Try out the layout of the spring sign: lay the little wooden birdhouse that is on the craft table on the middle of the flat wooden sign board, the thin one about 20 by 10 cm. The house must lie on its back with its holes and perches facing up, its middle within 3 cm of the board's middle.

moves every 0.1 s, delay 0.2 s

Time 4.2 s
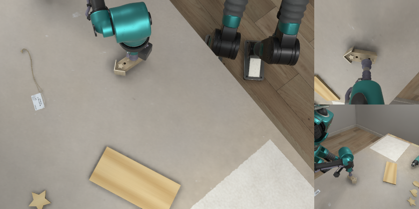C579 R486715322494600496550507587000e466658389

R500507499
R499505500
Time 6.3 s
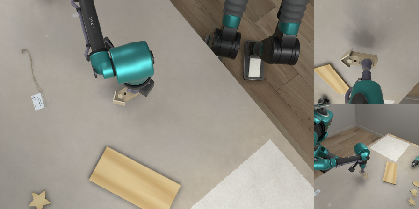C579 R487711298494600497557506582000e466655364

R504501450499504500500e519498455
R504502451499504500500
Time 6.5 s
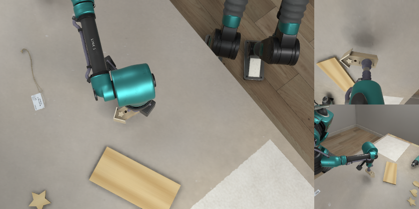C579 R488711284493600497560507580000e470654348

R504502451499505500500
R504503453499505500500
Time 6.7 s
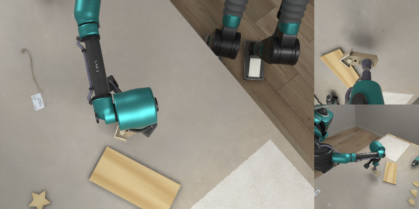C579 R489711276494600497562506579000e472654343

R504505457499504501500
R503506465499503501500
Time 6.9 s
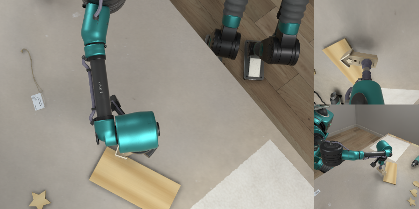C579 R489711265494600497564506576000e478655334

R502506473499503500500
R501508484
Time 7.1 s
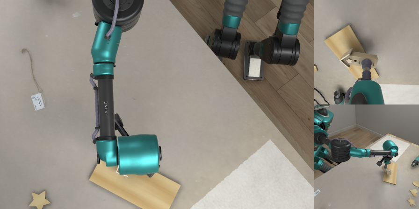C579 R490713253493600497567507574000e487657322

R500509493
R499508499500500501500
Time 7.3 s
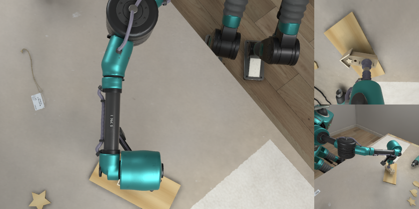C579 R491714248494600497569506572000e491659318

hold
hold
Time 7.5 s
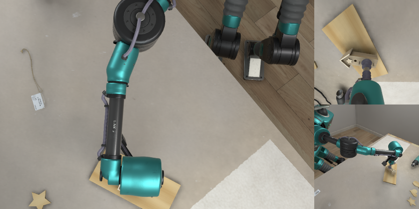C579 R491716247493600497569507572000e492660318

R499501500500500500530
hold
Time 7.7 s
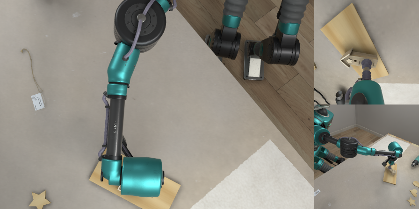C579 R491716247493600497569507572000e492660318

hold
hold
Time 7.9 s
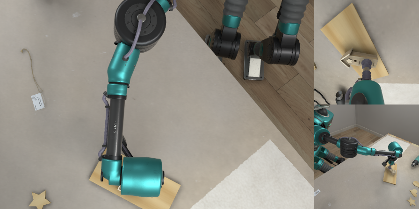C579 R491716247493600497569507572000e492660318

R500500500
hold
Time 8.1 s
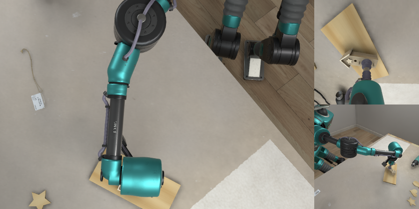C579 R490717247493600497569507572040e492660318

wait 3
R500498500
R500495500
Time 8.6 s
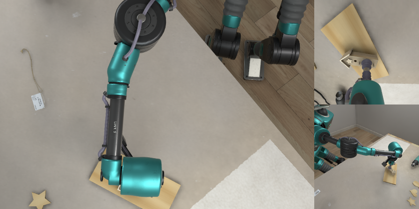C579 R490717247493600497569507572040e492660318

R501491500
R501487501499500500500
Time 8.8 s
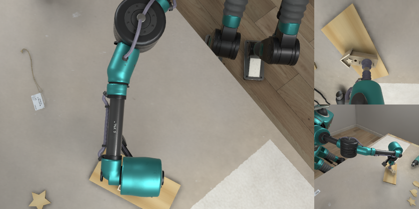C579 R490716247493600497569507572040e492660318

R501486503494500502500
R502485505488500504500
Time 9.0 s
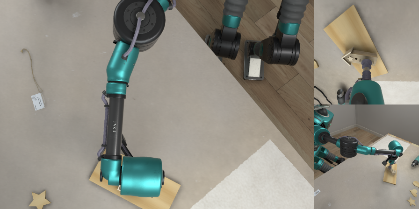C579 R491714247493600497569507572040e492659318

R503484509484499504500
R504483511483499504500
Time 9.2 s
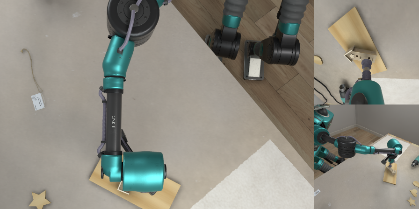C579 R491710248490599491569513572040e489657320

R505483513483500505500
R506483515484500505500
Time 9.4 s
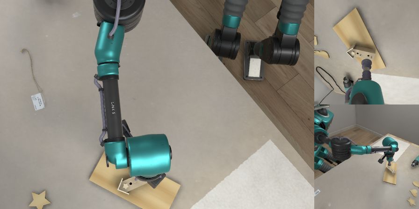C579 R492707250487597478567525570040e483654326

R507482518484499504500
R508482521483499504500e484491529
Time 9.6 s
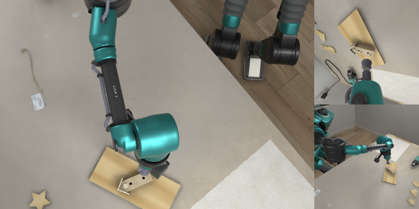C579 R493703253483592466566537565040e478652333

R509482523483499505500
R510483524484499504500
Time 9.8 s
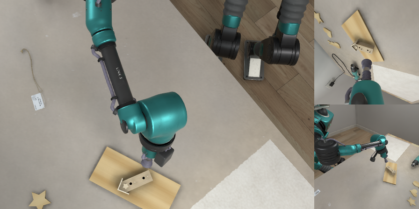C579 R494699258480587454564547561040e474650339

R510486521487499503500
R507489516490500503500
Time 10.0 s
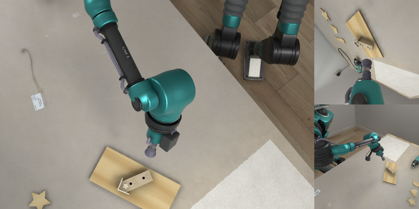C579 R497695263477579443562557554040e471648346

R502495509e495528511
R499499503499500501500e499515503
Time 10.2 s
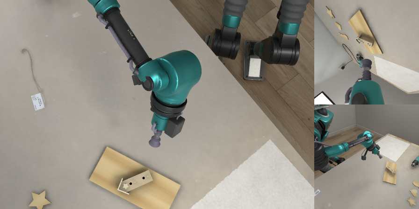C579 R499692267476573436560563549040e469649351

R500500500
hold
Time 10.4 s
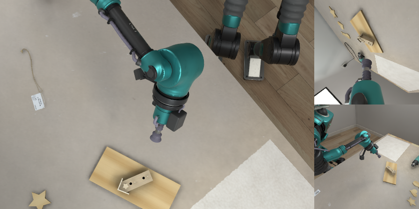C579 R499691269475571434560565547040e468656354

hold
hold
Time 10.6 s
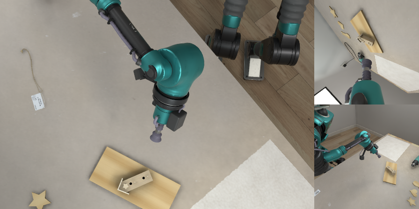C579 R499691269474571434559566547040e468657354

hold
hold
